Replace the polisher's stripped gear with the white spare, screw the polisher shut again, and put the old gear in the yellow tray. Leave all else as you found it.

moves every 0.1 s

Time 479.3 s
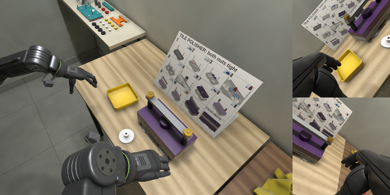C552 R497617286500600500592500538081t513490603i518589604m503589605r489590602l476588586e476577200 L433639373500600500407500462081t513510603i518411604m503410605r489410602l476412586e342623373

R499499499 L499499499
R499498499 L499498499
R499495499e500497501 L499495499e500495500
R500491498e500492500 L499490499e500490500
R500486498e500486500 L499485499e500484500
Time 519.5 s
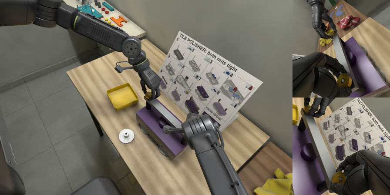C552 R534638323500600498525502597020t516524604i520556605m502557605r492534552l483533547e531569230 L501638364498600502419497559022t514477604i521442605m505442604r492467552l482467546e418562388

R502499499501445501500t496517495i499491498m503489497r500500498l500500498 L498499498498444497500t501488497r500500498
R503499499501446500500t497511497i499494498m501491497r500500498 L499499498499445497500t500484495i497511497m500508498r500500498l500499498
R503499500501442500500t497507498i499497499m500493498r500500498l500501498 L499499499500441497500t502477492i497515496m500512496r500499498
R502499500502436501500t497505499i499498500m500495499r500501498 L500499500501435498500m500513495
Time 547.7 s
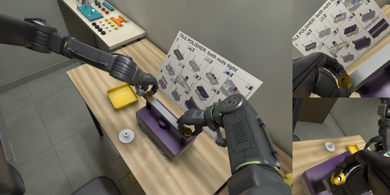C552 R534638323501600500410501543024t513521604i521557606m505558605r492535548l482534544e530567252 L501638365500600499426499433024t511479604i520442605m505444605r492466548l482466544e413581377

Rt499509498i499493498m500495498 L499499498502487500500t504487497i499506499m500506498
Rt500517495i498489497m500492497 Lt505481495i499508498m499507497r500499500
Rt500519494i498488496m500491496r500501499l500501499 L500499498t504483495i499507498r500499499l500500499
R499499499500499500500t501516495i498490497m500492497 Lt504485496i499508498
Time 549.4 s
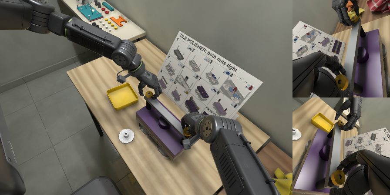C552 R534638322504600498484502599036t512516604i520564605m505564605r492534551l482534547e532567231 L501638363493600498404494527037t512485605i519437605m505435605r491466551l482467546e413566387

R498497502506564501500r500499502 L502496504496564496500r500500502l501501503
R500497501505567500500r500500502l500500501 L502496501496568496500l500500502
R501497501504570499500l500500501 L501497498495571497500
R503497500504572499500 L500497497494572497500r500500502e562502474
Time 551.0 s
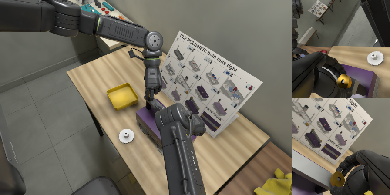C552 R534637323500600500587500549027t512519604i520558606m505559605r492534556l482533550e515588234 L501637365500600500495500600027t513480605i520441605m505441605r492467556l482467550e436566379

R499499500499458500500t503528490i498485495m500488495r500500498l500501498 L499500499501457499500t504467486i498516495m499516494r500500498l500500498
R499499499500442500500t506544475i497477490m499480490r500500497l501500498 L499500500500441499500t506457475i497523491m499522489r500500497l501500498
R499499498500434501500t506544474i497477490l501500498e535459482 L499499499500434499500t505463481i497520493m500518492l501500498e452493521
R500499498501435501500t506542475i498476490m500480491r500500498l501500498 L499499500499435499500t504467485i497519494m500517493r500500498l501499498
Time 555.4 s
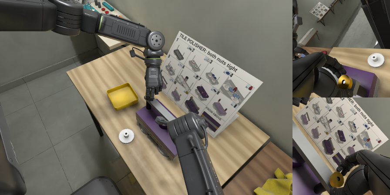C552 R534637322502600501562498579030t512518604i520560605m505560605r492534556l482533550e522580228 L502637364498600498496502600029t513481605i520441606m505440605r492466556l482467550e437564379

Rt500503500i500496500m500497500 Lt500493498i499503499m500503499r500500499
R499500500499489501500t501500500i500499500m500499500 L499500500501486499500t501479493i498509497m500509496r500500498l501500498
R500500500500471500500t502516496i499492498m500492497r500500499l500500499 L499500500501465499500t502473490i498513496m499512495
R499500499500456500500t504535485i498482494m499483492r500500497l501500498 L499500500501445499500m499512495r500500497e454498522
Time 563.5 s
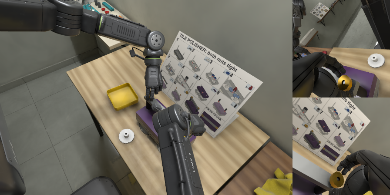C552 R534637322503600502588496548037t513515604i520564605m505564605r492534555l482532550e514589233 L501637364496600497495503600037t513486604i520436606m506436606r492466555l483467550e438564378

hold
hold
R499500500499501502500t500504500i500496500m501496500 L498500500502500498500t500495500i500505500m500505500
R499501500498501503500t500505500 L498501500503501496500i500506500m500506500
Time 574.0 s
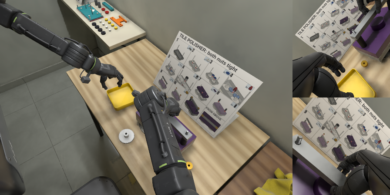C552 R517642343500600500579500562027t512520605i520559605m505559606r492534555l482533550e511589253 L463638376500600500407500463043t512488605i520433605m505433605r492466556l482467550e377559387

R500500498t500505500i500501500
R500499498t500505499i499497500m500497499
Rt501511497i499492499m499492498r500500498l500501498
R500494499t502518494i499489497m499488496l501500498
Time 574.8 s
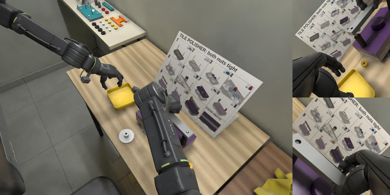C552 R517636343500600501579500562023t513522604i520558605m505558605r492534552l483533547e513587253 L463638376500600500407500463043t512488605i520433605m505433605r492466556l482467550e377559387

R500479499r500500498l500500498
hold
R499495499r500500498l500500498
hold
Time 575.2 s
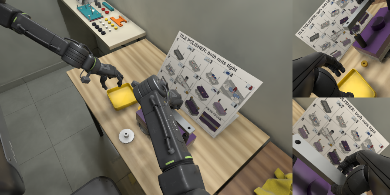C552 R518631343500600500579500562023t513522604i520558605m506558605r492534550l482533545e514586253 L463638376500600500407500463043t512488605i520433605m505433605r492466556l482467550e377559387

hold
R500499498r500501498l500501499
R499499488500499500500
R495500469499496500500
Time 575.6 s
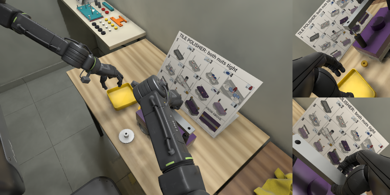C552 R517631342500600500578500562023t513522604i520558605m506558605r492535548l482534543e515586253 L463638376500600500407500463043t512488605i520433605m505433605r492466556l482467550e377559387

R492508452499493500500
R490522441499490500500r499501499l500501500
R489536437500490500500
R489547438500490500500e498501442
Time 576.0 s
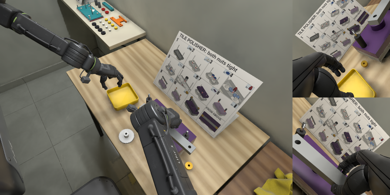C552 R514638325500600500572500569023t513522604i520558605m506558605r491535547l482535543e516587237 L463638376500600500407500463043t512488605i520433605m505433605r492466556l482467550e377559387

R489552440499490500500e496500447
R489554441499490500500e494498451
R490558447499491500500e490501461
R493563458499493500500e486506475
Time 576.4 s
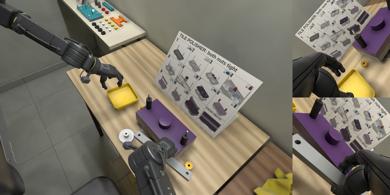C552 R511656308501600499565500576023t513522604i520558605m506558605r491535547l482535543e514587221 L463638376500600500407500463043t512488605i520433605m505433605r492466556l482467550e377559387

R495563472e483511491
R497557484
R498545493
R498532497
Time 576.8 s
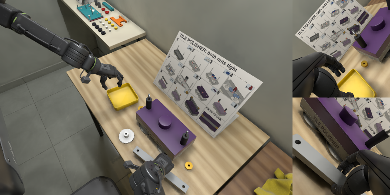C552 R510673303500600498563501578023t513522604i520558605m506558605r491535547l482535543e508591220 L463638376500600500407500463043t512488605i520433605m505433605r492466556l482467550e377559387

R499519498
hold
hold
hold
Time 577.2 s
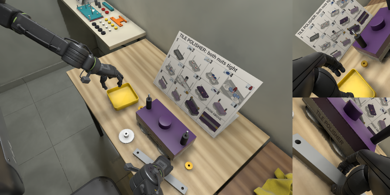C552 R510677302500600498563501578023t513522604i520558605m506558605r491535547l482535543e506593221 L463638376500600500407500463043t512488605i520433605m505433605r492466556l482467550e377559387

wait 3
R500500500
R500500501
hold
hold
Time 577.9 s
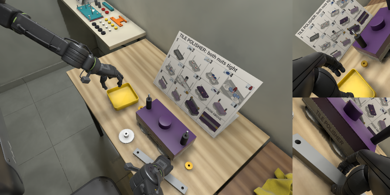C552 R510677303500600498563501578023t513522604i520557605m506558605r491535547l482535543e506593221 L463638376500600500407500463043t512488605i520433605m505433605r492466556l482467550e377559387

hold
R499500499t501515496i499493498m499492497r500501500 L516496494500504500500t500499500
Rt500505499i500497499m500497499r500501500 L534492489500507500500t501491499i499504499m500504499r500500499
Rt500499500i500501500m500501500r500499500 L552487484500511500500t500498500i500502500m500502500r499500500
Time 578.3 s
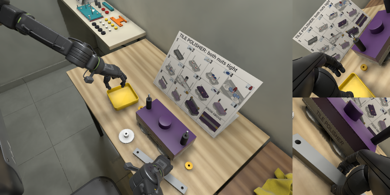C552 R510677303501600498563501578024t513521605i520558605m505558605r491536547l482535543e506593221 L469636374500600500406500467037t513484604i520435605m505435605r492466555l482467550e380560388

Rt500499500i500501500r500499500 L562485481500513500500t501489499i500506500m500506499r500500499l500500499
Rt500499500i500502500m500502500 L566485479500513500500t500503500i500499500m500499500r500501500l500501500
R500497499t500498500i500503500m500503500 L567487479500513499500
R500480499t500494500i500506500m500506500r500500501l500499501 L561493480501512499500i500497500l500500501
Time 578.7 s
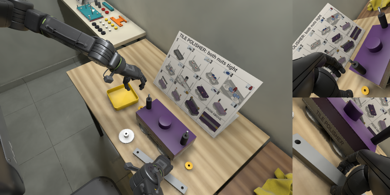C552 R510677303500600498563501578029t513519605i520561605m505561605r491535547l482535543e506593221 L489633368500600500402500481037t513485604i520435605m505435605r492467555l482468550e396566388

R500459500t500491500i500507500m500507500r500498502l500499503 L552498483501511499500e551508496
R501437501501499500500t500493500r500499505e524478484 L535500488r500499500
R504423504500498500500l501499505e530472486 L519500493500504499500
R514418512500494500500t500499500r500500503e534467494
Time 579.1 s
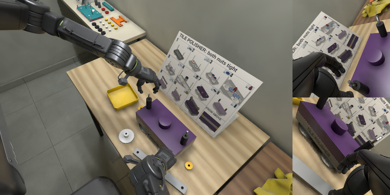C552 R511658304501600499562500579043t512511605i520567605m505567605r492534552l482533547e512588217 L501633365500600500401500489039t513486604i520435605m505435605r492466555l482467550e409568387

R525420522500491501500r500500502e536464505 L501499498
R537427532500487501500r500500502e537463514
R544436538500485500500l500500501e536463522 L499499500500500500500
R548455541500484500500r500500502
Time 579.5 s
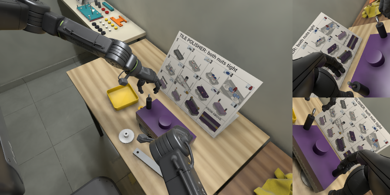C552 R523636313500600499551501586043t512511605i520567605m505567605r492534554l482533549e523577219 L501633364500600500401500489039t513486604i520435605m505435605r492466555l482467550e409568387

R547475540501485500500
R535489529501489500500 L499499499
R520495517
hold
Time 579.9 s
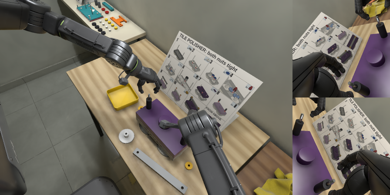C552 R534632322500600499541501591043t512511605i520567605m505567605r492534555l482533550e529571227 L501633365500600500401500489039t513486604i520435605m505435605r492466555l482467550e409568387

hold
hold
hold
R499520499t500502500i500498500m500498500 L500519499
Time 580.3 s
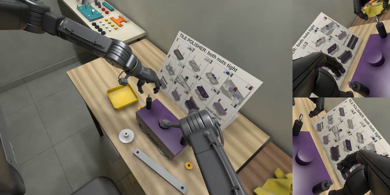C552 R534632322500600500540500592043t512511605i520567605m505567605r492534555l482533550e529571228 L501633364500600500401500489039t513486604i520435605m505435605r492466555l482467550e409568387

R499537499t500506499 L501536499
R499546499t500502500 L500545498
R499543498500499500500t500506499i499497500m500497499 L499541498
R498529498t500499500i499500500m499500500 L498528499
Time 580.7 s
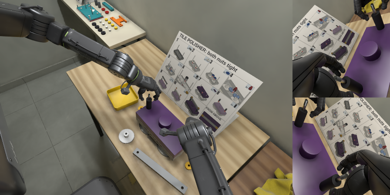C552 R534645322500600499540500592036t513516604i520564605m505564605r492534555l482533550e526576230 L501645364500600500401500489039t513486604i520435605m505435605r492466555l482467550e411573383

Rm500501500
R498505499501500500500i500501500
L499501499
hold
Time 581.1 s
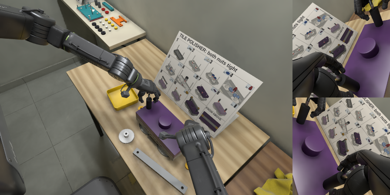C552 R534648322500600500540500592039t512514604i520565605m505565605r492534555l482533550e525577230 L501648364500600500401500489039t513486604i520435605m505435605r492466555l482467550e411575382

hold
Rt500503500i500498500m500497500 Lt500498500i500503500m500502500
Rt500505500i500495500m500495500 Lt500495500i500505500m500504500
Lm500504500
Rt500504500i500496500m500495500 Lt500496500i500505500m500504500
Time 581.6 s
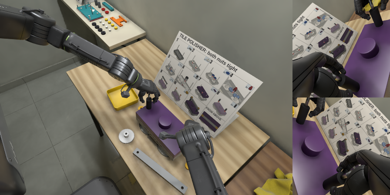C552 R534648322500600500540500592030t513518604i520560605m505561605r492534555l482533550e525577230 L501648364500600500401500489031t513482604i520439605m505438605r492466555l482467550e411575382

Rt500503500i500496500m500495500 Lt500497500i500505500m500504500
Rt500503500i500496500m500495500 Lt500497500i500505500m500504500
Rt500503500i500496500m500495500 Lt500497500i500505500m500504500
Rt500504500i500496500m500495500 Lt500497500i500505500m500504500
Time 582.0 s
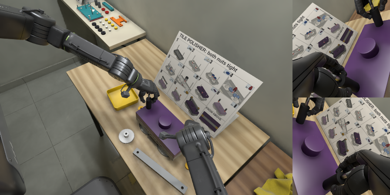C552 R534648322500600500540500592022t513522604i520556605m505555605r492534555l482533550e525577230 L501648364500600500401500489023t513479604i520445605m505443605r492466555l482467550e411575382

Ri500496500m499500500 Lt500496500i500505500m500504500
R499500499t500504500i500495500m500501500 Li500499500m500502500
Rt500502499i500499499m500497499 Lt500496500i500499500m500499500
Rt501507498i500497498m500494498r500500499l500500499 Lt500499500i499503500m500501500
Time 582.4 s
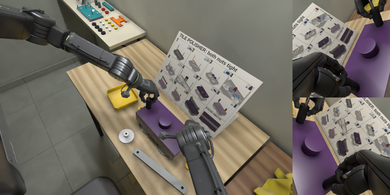C552 R534648322500600500540500592019t513523604i520554605m505555605r492534555l482533550e525577230 L501648364500600500401500489019t513476604i520445606m505444605r492466555l482467550e411575382

Rt501507498r500500497l500500498 Lt500494498i499507498m500505498r500500499l500500499
Rt501508498i499495499l501500498 Lt501490497i499509498m500508498r500500497l500500498
Rt500509498l501500498 Lt501488496m500508497l501500498
R499498499m500495498r500500498l501501498 Lt501487496i499508497l501500498
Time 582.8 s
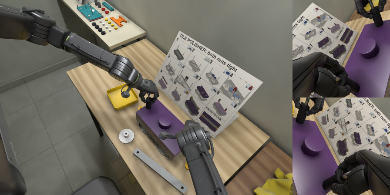C552 R534648322500600500540500592017t513524604i520554605m505554605r492534552l482533547e525577230 L501648364500600500401500489016t513475604i520447606m506445605r492466553l482467548e411575382

R499496499r500500498l500500498 L499496499r500500498l501500498
R499485499t501509497m500494498r500500498l500500498 L499485499r500500498
R499471499t501510497i499495498r500500498l500500498e510486497 L499471499r500500498l500500498
R499455499r500500498 L499455500
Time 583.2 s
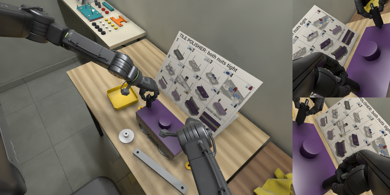C552 R534643322500600500540500592017t513525604i520554605m505554605r492533550l482534545e526576229 L501643364500600500401500489016t513475604i520448605m506446605r492466551l483467546e411574383

R499445499t500510497r500501498l500501498 L499445500r500500498l500500498
R499442499t500511497i499494499 L499441499e498473516
R499445499t500513496m500493497r500501499 L499445499
R499461500i499493498r500501499l500501499 L499461499i499507498r500499498l500499499
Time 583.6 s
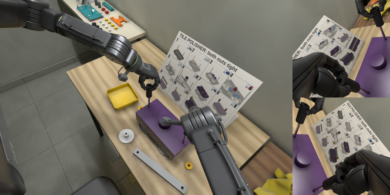C552 R534626322500600501540499592017t513525604i519553605m505554605r492534548l482534543e530569226 L501626364501600500401501489016t513475604i520448605m506446605r492466549l482467545e409566388

L499478499
R499491499 L499491499500500501500
hold
Ri500494499r499501499 Lr499499499l500499499
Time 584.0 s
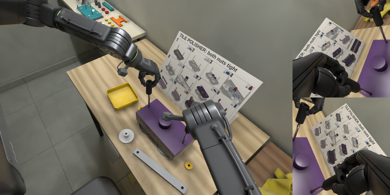C552 R534622322500600500540500592016t513525604i519553605m505554605r492535547l482535543e531567226 L501622364500600500401500489016t513475604i521448605m506446605r492465548l482466544e409564389

hold
R502501498500502500500 L499501502500499500500
R515510493500510500500 L498510517501491500500
R530523487500518500500 L497523533501484500500
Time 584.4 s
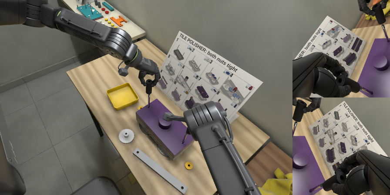C552 R536624321500600500544500590016t513525604i520553605m505554605r491536547l482535543e531567226 L501624367500600500401500484016t513475604i521448605m506446605r491465547l482465543e409564389

R536545484500521500500 L496545539501480500500
R534564484500520500500e485525505 L496564537502481500500
R529579486500518499500e481531512 L496578534502482499500
R526583487500516499500e478533519 L496583530502484499500
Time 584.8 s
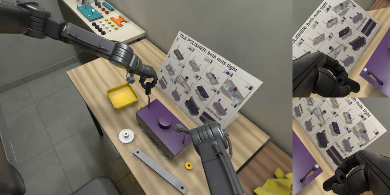C552 R547643317499600500563500578016t513525604i520553605m506554605r491536547l482535543e527573226 L501643379499600501406500465016t513475604i521448605m506446605r491465547l482465543e409571385

R521579488500514499500e477533522 L496579525502487499500
R515569490500511499500e477529524 L496569519502490500500
R508552493 L496552511
R503536496t502513497i498494498 L497535505501496500500
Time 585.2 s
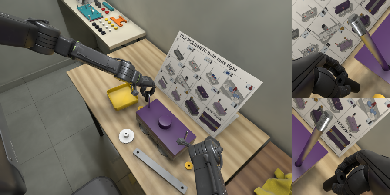C552 R552664314499600500571500571016t513525604i520553605m505554605r491536547l482535543e521582233 L500664385499600502411500455015t513475604i521448605m506446605r491465547l482465543e414581377

L497520501
R499509499
hold
hold
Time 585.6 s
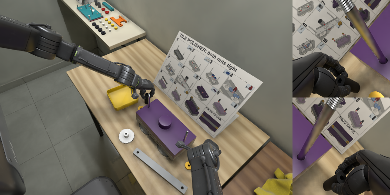C552 R553667314500600500571500570016t513525604i519553605m505554605r491536547l482535543e519584235 L500667385499600502411501454015t513475604i521448605m506446605r491465547l482465543e415583374

R499500499
hold
Rt501510497i500496499m500495499 Lt501490497i499505499m499505498r500499500
R499500500500501500500t500503499i500499499m500498499 Lt500497499i499502499m500502499r500499500
Rt500499500i500501500m500501500 L500499499500501500500t500501500i500499500m500499500r500501500
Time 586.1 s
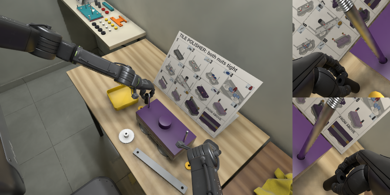C552 R553667314500600500571500570017t513524604i520553605m506554605r491536547l482535543e519585235 L500667385499600503411501454016t513475604i521448605m505445605r491464547l482465543e415583374

Rt500499500m500501500 Lt500501500r500501500
Rt500498500i500502500m500502500 L500499499500500500500t500501500i500498500m500498500
Rt500498500i500503500m500502500 Lt500502500i500497500m500497500
Rt500495500i500507500m500506500r500499501l500500501 L499500499500500500500t500506500i500493500m500494500r500500501l500501501
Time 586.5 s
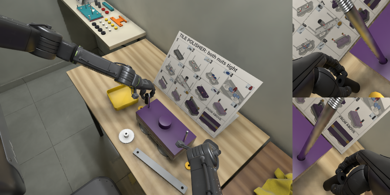C552 R552668314500600500572500570021t513522604i520555605m506556605r491536547l482535543e518585235 L500667385499600502411500454020t513477604i521446605m505443605r491465547l482465543e416583374

R500499499t500492500i500510500m500509500r501498503 Lt500512500i500487500m500489500r500502502l500500502
R500497499r500499505l501498504 L499497499t500516500i500483500m500485500r500501505l500501503
R499484499l501498505 L499482496t500518500i499482500m500483500l501502503
R497469496500499500500r500500502 L499464491t500512500r500500503l501502503
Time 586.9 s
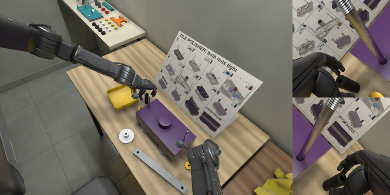C552 R553667314500600500572500570038t513515604i520565605m506565605r491534551l482534546e519584235 L500666385499600503411500454053t513493604i521428605m505427605r492466551l482466546e415583375

R490457484500498500500r500500503 L500446478m500494500r500500502l500500502e485482519
R482453468500496500500l500500501 L501436465500501499500i500498500r500500502l500500501e486481519
R474456454500495500500l500500501 L502436450499502500500l500500501
R469459445500494501500r500500502l500500501 L502443438499502500500r500500502l500500501
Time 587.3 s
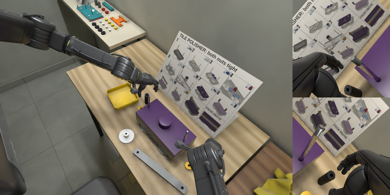C552 R549653307501600500570499572039t513514604i520565605m506565605r491534554l482533549e522579221 L501649376500600503411501455065t513500604i520422605m506422605r492466554l482467548e410578380

R466462440500494501500l500500501e502466436 L503460427499503500500l500500501
R465464440500493501500e499462439 L505478421499503500500l500500501
R467468445499494501500e497462446 L516499425498504500500r500500501
R471473453499495501500 L529514435l501500501
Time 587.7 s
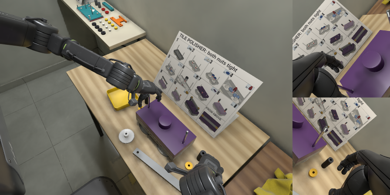C552 R538642289501600501565499576039t513514604i520565605m506565605r492534555l482533549e522568201 L502640353500600502409501458066t513500604i520422605m506422605r492467555l482467549e414581377

R480482468 L541522458498503500500
R489490482 L547521479499503500500
L537514494
R497498498500499501500
